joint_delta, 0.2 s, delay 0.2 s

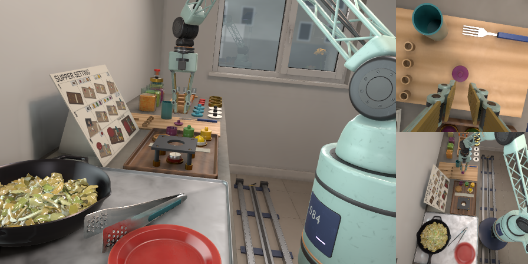R joints 63 44 94 0 44 40, 407 -734 97, -1 3 -100, -97 24 2, 28. Torso joints 145. Base. Camera 596 599 385, -20 -94 -28, -98 18 9

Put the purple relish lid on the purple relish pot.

R504525487495474500500 B500500500
